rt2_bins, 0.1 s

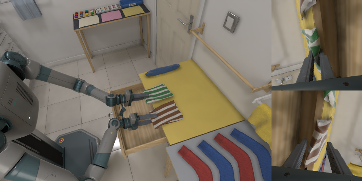R 753 -139 766, 96 -1 -28, 28 0 96, 54. L 773 45 769, 96 0 -28, -28 0 -96, 15. Base. Camera 582 -583 1641, 12 63 -77, 95 -29 -9

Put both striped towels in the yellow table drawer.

0 129 128 127 128 128 128 148 128 128 128 128 128 128 231 128 128 128
